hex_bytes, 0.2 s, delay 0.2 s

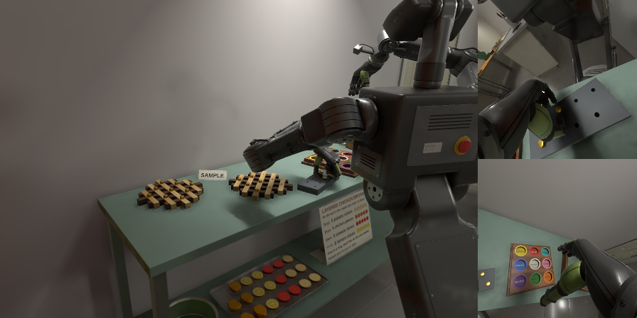R 478 156 1261, 0 100 1, -22 -1 98, 96, tips 15 -12 123, 21 106 124, 4 106 125, -13 107 122, -28 104 102. L 333 460 1117, -1 100 0, -79 -1 62, 14, tips 17 -26 106, 17 -67 108, 6 -44 74, -10 -41 66, -21 -40 59. Base. Camera 484, 0 32 95, 100 0 0

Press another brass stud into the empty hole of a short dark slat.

800800800800800800000800800800800800800800800800800800800800800800800800800800800800ECF80D7C180080E83D801800800800800800800800800800800800800
